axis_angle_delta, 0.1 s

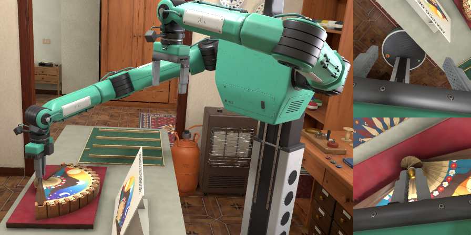R 730 -400 87, 1 0 -100, -79 -62 0, 13. L 498 -8 460, 0 0 -100, 0 -100 0, 110. Base. Camera 1213 806 672, -65 -70 -27, -74 66 7

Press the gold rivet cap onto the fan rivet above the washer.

right position: 0.0 0.1 -0.1; rotation: 0.81 0.59 0.01 0.4; gripper: 3.0
left position: 0.0 0.0 0.0
base: 0.0 0.0 0.0
